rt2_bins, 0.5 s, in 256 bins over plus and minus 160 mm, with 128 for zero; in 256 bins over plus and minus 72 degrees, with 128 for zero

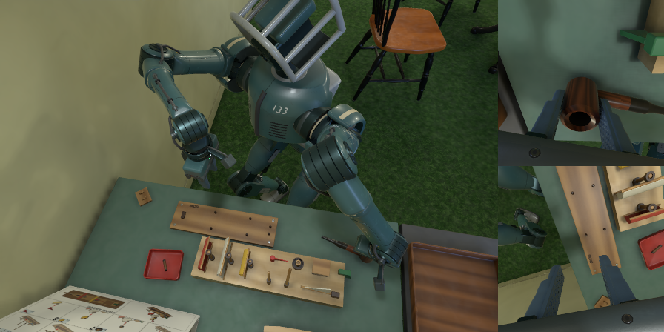R 387 67 262, -2 1 -100, 84 54 -1, 45. L 147 478 44, -19 -10 -98, 40 -91 1, 40. Base. Camera 544 471 962, -31 -43 -85, -76 65 -5

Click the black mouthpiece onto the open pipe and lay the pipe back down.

0 128 128 128 128 128 128 152 128 128 120 128 128 128 185 128 128 128
